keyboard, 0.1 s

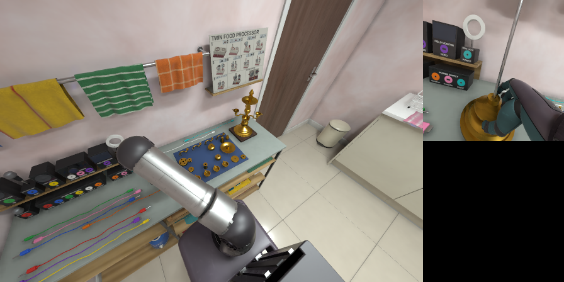R -340 777 456, -56 81 14, -34 -38 86, 42, tips 15 10 124, 14 88 125, 6 45 63, -10 43 56, -22 42 51. Base. Camera 1655, 0 74 68, 100 0 0

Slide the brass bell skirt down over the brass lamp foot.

> f1 x14 thumb -2 -15 3 index -1 15 2
